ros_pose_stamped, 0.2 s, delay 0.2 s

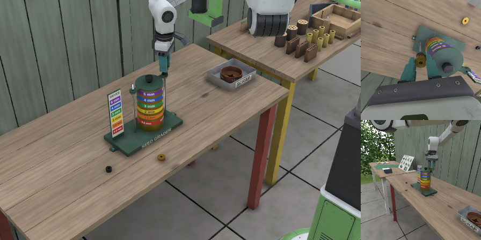R 718 75 261, 0 0 -100, -51 86 0, 29. Base. Camera -408 1129 1201, 55 -56 -62, -71 -71 1
pose: {position: {x: 0.7175, y: 0.0754, z: 0.2606}, orientation: {x: 0.262, y: -0.965, z: 0.000, w: 0.002}}
gripper: {position: 0.0287}
base: {forward: 0.0000, left: 0.0000, turn_left: 0.000}

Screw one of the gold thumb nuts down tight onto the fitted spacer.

pose: {position: {x: 0.7177, y: 0.0754, z: 0.2592}, orientation: {x: 0.017, y: -1.000, z: -0.001, w: 0.002}}
gripper: {position: 0.0167}
base: {forward: 0.0003, left: -0.0002, turn_left: 0.000}
